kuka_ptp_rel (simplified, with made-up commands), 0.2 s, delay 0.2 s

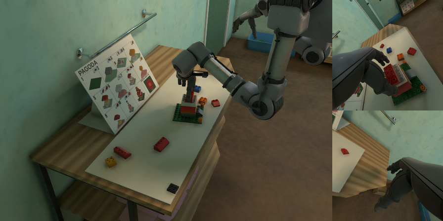R joints -6 6 135 0 -91 0, 401 -303 993, 1 -10 -100, 100 1 1, 96, tips 15 -12 123, 26 105 124, 5 106 125, -16 106 122, -40 102 103. L joints -6 4 119 35 -92 -51, 380 191 880, -2 0 -100, -50 87 1, 75, tips 15 -3 124, 25 -92 125, 5 -93 125, -12 -42 58, -27 -39 53. Torso joints 534. Base. Camera -239 1089 1583, 52 -62 -59, -77 -64 0

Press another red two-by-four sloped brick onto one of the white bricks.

R: PTP_REL {A1 -0.04, A2 0.35, A3 0.04, A4 0.21, A5 -0.01, A6 0.22}
L: PTP_REL {A1 -2.15, A2 10.67, A3 1.36, A4 5.34, A5 7.60, A6 10.09}
L: GRIP(84.4)
L: SET_index({index_x -0.4, index_y 1.3, index_z 0.0})
L: SET_middle({middle_x 0.0, middle_y 2.2, middle_z -0.1})
L: SET_ring({ring_x 0.1, ring_y 0.3, ring_z 1.8})
